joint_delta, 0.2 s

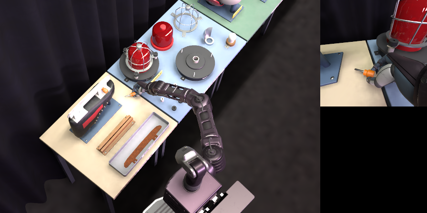R joints 69 43 -95 56 -92 20 -125, 659 -255 15, 18 56 -81, 89 -44 -11, 7, tips 13 27 104, 14 55 105, 5 36 60, -8 34 54, -18 33 48. Torso joints 635. Base. Camera -134 424 1922, 30 -34 -89, -69 -72 4

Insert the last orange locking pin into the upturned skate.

R500500500500500500500493t502523490i503477491m500500497r500500499l501500498 B500500500
